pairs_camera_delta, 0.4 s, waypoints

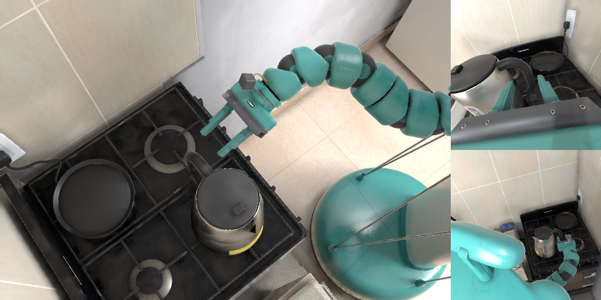R -21 -19 952, -74 65 16, -60 -75 27, 48. Camera 1113, 0 -34 -94

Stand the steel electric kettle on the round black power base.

position x=-56 y=+45 z=+12 rotation rx=-2.8 ry=-3.8 rz=+1.4
